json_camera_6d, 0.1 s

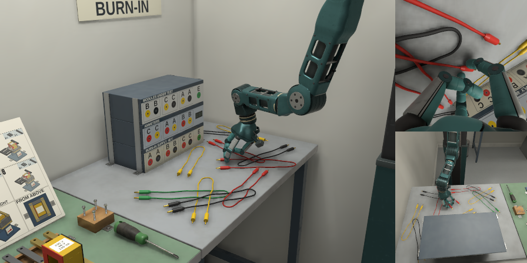R 117 98 1450, -45 84 30, -89 -42 -16, 29, tips 0 29 106, 17 10 152, -17 10 152. Base. Camera 1441, -1 -94 -34
{"arm": {"position": [0.117, 0.098, 1.450], "rotation": [0.007, 0.335, -0.942, -0.894, -0.419, -0.156], "gripper": 0.029, "thumb": [0.000, 0.029, 0.106], "index": [0.017, 0.010, 0.152], "middle": [-0.017, 0.010, 0.152]}, "base": [0.000, 0.000, 0.000]}

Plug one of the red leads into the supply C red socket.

{"arm": {"position": [0.118, 0.098, 1.449], "rotation": [0.005, 0.335, -0.942, -0.895, -0.420, -0.154], "gripper": 0.021, "thumb": [0.000, 0.029, 0.106], "index": [0.008, 0.005, 0.148], "middle": [-0.008, 0.005, 0.148]}, "base": [0.000, 0.000, 0.000]}
